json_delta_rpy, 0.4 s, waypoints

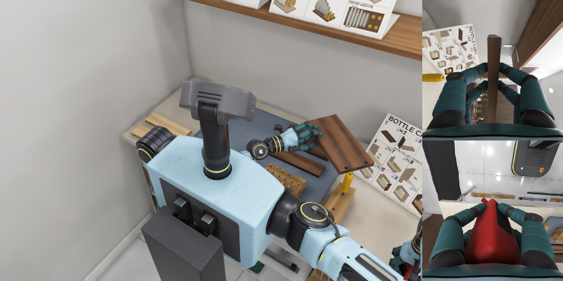R 281 -474 255, 0 1 -100, -8 100 1, 16, tips 19 -16 129, 19 16 130, -19 18 130, -19 -19 130. L 540 -61 373, 78 -62 2, -1 2 100, 8, tips 19 13 130, 19 -12 130, -19 -12 130, -19 12 130. Base. Camera -380 -375 1291, 53 47 -71, 60 -80 -8

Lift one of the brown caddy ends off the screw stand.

{"right": {"position": {"x": -1.0, "y": -0.6, "z": 0.7}, "grip": 0.01, "thumb": {"thumb_x": -2.0, "thumb_y": 27.2, "thumb_z": -13.5}, "index": {"index_x": 3.0, "index_y": -42.0, "index_z": -31.0}, "middle": {"middle_x": 2.0, "middle_y": -45.8, "middle_z": -38.9}, "ring": {"ring_x": 3.0, "ring_y": 46.0, "ring_z": -38.5}}, "left": {"position": {"x": -0.8, "y": -0.6, "z": 0.8}, "rotation": {"roll": -0.4, "pitch": 0.0, "yaw": 0.0}, "grip": 0.00, "thumb": {"thumb_x": 0.0, "thumb_y": -31.1, "thumb_z": -19.1}, "index": {"index_x": 0.0, "index_y": 42.9, "index_z": -37.9}, "middle": {"middle_x": 0.0, "middle_y": 43.9, "middle_z": -39.9}, "ring": {"ring_x": 0.0, "ring_y": -44.0, "ring_z": -39.0}}, "base": {"forward": 3.2, "left": 7.5, "turn_left": 1.9}}
